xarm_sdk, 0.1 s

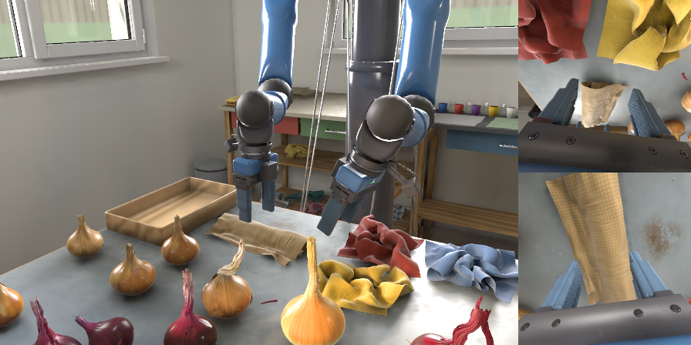R 547 28 69, 2 0 -100, -100 6 -2, 66. L 553 225 95, 4 -40 -92, 100 -4 6, 70. Base. Camera 1262 589 452, -75 -58 -31, -60 80 -3
right.set_servo_cartesian([546.8, 28.4, 68.9, -178.9, 0.0, -93.6])
right.set_gripper_position(594)
left.set_servo_cartesian([552.9, 224.8, 95.1, 176.4, 23.5, 86.3])
left.set_gripper_position(632)
base.move(0.0, 0.0, 0.0)

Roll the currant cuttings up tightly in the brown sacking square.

right.set_servo_cartesian([544.9, 33.6, 67.5, -178.9, 0.0, -93.2])
left.set_servo_cartesian([549.9, 230.9, 95.3, 176.3, 24.7, 86.2])
base.move(0.2, 0.0, 0.0)
